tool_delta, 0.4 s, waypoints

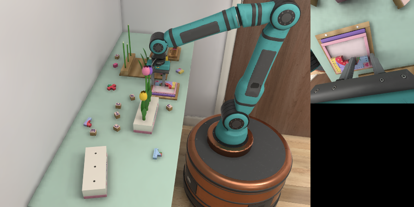R 20 914 1293, 0 100 0, -99 0 16, 43. Base. Camera 949, 0 63 78, 100 0 0

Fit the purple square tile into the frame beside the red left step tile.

R500500500500500500495 B500500500
